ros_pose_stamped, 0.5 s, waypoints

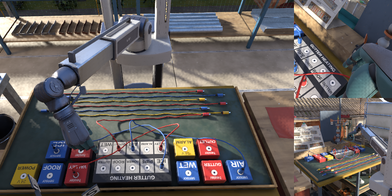R 777 -168 187, -6 26 -96, 93 37 4, 41, tips 15 6 122, 15 88 122, 7 36 87, -9 32 79, -19 32 70. Base. Camera 1142 5 849, -64 4 -77, 6 100 0
pose: {position: {x: 0.7768, y: -0.1677, z: 0.1874}, orientation: {x: -0.555, y: -0.821, z: -0.091, w: 0.100}}
gripper: {position: 0.0412}
thumb: {thumb_x: 0.0149, thumb_y: 0.0059, thumb_z: 0.1219}
index: {index_x: 0.0150, index_y: 0.0880, index_z: 0.1223}
middle: {middle_x: 0.0066, middle_y: 0.0362, middle_z: 0.0865}
ring: {ring_x: -0.0091, ring_y: 0.0317, ring_z: 0.0787}
little: {little_x: -0.0185, little_y: 0.0322, little_z: 0.0704}
base: {forward: 0.0000, left: 0.0000, turn_left: 0.000}

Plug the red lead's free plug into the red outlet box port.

pose: {position: {x: 0.7934, y: -0.0798, z: 0.1979}, orientation: {x: -0.428, y: -0.903, z: -0.004, w: -0.018}}
gripper: {position: 0.0211}
thumb: {thumb_x: 0.0149, thumb_y: 0.0177, thumb_z: 0.1219}
index: {index_x: 0.0151, index_y: 0.0715, index_z: 0.1232}
middle: {middle_x: 0.0066, middle_y: 0.0363, middle_z: 0.0867}
ring: {ring_x: -0.0091, ring_y: 0.0317, ring_z: 0.0784}
little: {little_x: -0.0176, little_y: 0.0319, little_z: 0.0702}
base: {forward: 0.0002, left: -0.0001, turn_left: 0.000}
